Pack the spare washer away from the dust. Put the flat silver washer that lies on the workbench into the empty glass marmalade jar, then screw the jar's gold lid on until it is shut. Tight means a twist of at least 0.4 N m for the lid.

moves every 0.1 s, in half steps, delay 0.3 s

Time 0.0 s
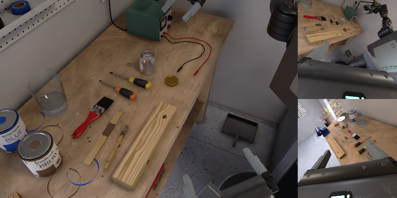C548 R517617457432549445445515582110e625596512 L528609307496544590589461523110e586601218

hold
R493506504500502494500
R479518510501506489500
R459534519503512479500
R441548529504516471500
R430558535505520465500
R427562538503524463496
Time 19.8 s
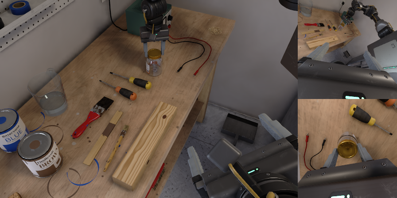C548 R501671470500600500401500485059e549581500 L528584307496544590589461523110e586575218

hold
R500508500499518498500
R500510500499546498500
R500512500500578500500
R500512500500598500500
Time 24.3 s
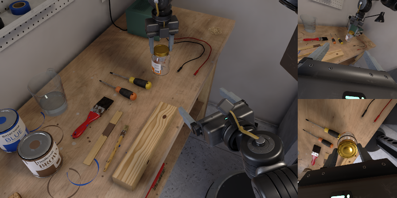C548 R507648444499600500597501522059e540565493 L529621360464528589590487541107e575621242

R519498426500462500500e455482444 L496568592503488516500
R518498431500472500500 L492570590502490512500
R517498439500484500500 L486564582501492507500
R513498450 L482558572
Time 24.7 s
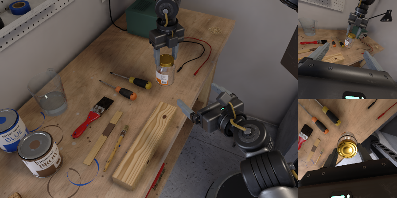C548 R511648429499600500587501549059e531559483 L529634378454521586588496548104e579640260

R509498464 L479546556501498502500
L479532541
R502498493 L485522526
L492512512
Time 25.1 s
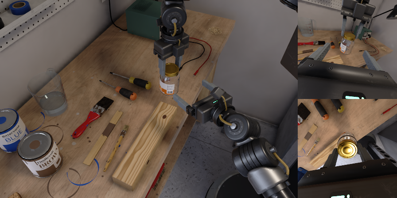C548 R514648417500600500580501561059e524557473 L527646394448518584585500552104e585652278

hold
hold
hold
hold
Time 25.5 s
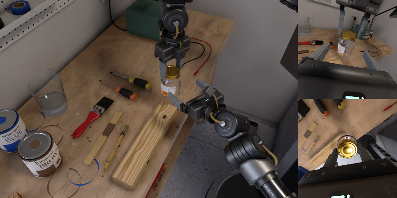C548 R515648415500600500580500560059e523556471 L524651400448518584585500552104e584653284

hold
L490504519
L478510539500500500496
L466514559
L462516563500500500489
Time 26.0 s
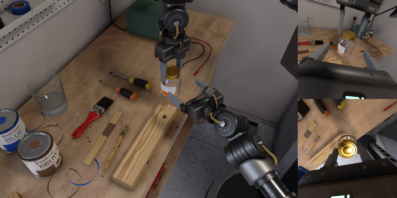C548 R515648415500600500580500560059e523556471 L524651400448518584585500553104e584653284

L464514559
L472512547500500500497
L480510535
L486506524
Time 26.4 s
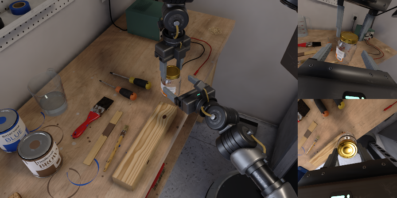C548 R515648415500600500580501560059e523556471 L517654411449517584585500552093e580651297

hold
L498500504
L500500500
L500500500500500500460
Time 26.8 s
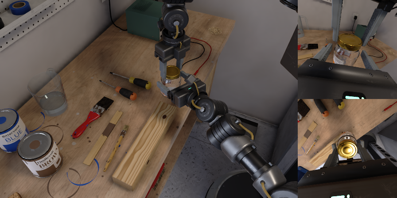C548 R515648415500600500580501560059e523556471 L513656418449517584585500552090e578649303

L502500499500500500460
L502500499500500500460
L502500499500500500460
L500500500500500500490
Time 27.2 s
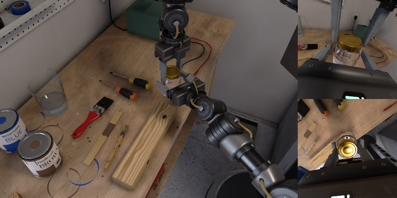C548 R515648415500600500580501560059e523556471 L513656418449517584585500552088e578649303

L500498500500500500490
L502498499500500500490
hold
hold
R500498500498500501500
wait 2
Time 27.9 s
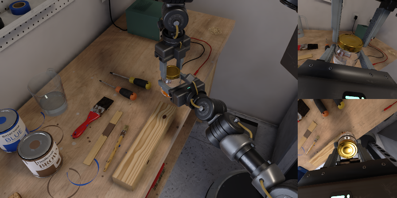C548 R515648415500600500580500560059e523556471 L513656418448518584585500552071e578649303

hold
R499500498500526500500
R500500500500556500500
R500498500500590500500e500498497
